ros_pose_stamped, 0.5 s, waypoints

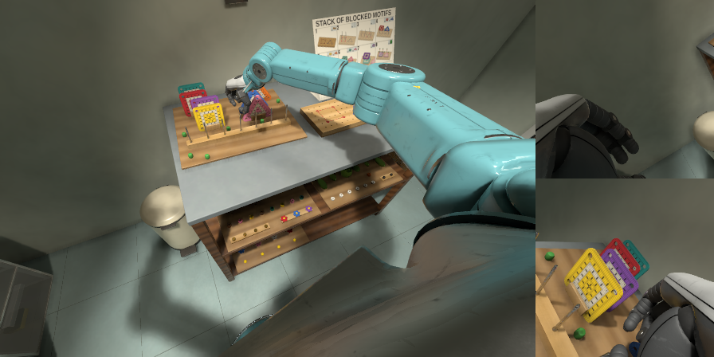R 713 -294 117, 11 2 -99, 98 17 11, 9, tips 18 30 106, 18 65 108, 6 43 74. L 549 301 382, 0 0 -100, -100 0 0, 22, tips 15 -28 124, 24 -65 125, 6 -65 125. Base. Head -33 52. Camera 151 -41 525, 51 -34 -79, -55 -83 0
right_pose: {position: {x: 0.7133, y: -0.2941, z: 0.1169}, orientation: {x: 0.644, y: 0.763, z: 0.044, w: 0.036}}
right_gripper: {position: 0.0093}
right_thumb: {thumb_x: 0.0176, thumb_y: 0.0296, thumb_z: 0.1062}
right_index: {index_x: 0.0175, index_y: 0.0645, index_z: 0.1076}
right_middle: {middle_x: 0.0061, middle_y: 0.0432, middle_z: 0.0740}
left_pose: {position: {x: 0.5485, y: 0.3005, z: 0.3822}, orientation: {x: 0.707, y: -0.707, z: 0.000, w: 0.000}}
left_gripper: {position: 0.0225}
left_thumb: {thumb_x: 0.0148, thumb_y: -0.0279, thumb_z: 0.1241}
left_index: {index_x: 0.0239, index_y: -0.0654, index_z: 0.1252}
left_middle: {middle_x: 0.0061, middle_y: -0.0654, middle_z: 0.1252}
base: {forward: 0.0000, left: 0.0000, turn_left: 0.000}
head: {pan: -0.583, tilt: 0.913}

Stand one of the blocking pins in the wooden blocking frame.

right_pose: {position: {x: 0.7109, y: -0.2987, z: 0.0802}, orientation: {x: 0.647, y: 0.761, z: 0.039, w: 0.037}}
right_gripper: {position: 0.0028}
right_thumb: {thumb_x: 0.0176, thumb_y: 0.0346, thumb_z: 0.1062}
right_index: {index_x: 0.0179, index_y: 0.0583, index_z: 0.1078}
right_middle: {middle_x: 0.0057, middle_y: 0.0434, middle_z: 0.0739}
left_gripper: {position: 0.0228}
left_thumb: {thumb_x: 0.0146, thumb_y: -0.0272, thumb_z: 0.1242}
left_index: {index_x: 0.0239, index_y: -0.0655, index_z: 0.1251}
left_middle: {middle_x: 0.0061, middle_y: -0.0655, middle_z: 0.1252}
